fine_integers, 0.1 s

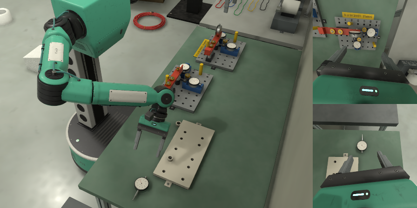R 634 -433 127, 6 -62 -78, -96 -26 13, 76. L 551 502 273, 0 0 -100, 0 100 0, 110. Base. Camera 1019 -975 1028, -38 60 -71, 85 53 0
63444,-43331,12658,20772,-15163,6049,7609,55125,50168,27267,14,-31399,4,11000,0,0,0

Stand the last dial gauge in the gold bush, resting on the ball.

64802,-47877,10629,19532,-16092,7062,7609,55122,50162,27266,15,-31396,8,11000,20,8,2
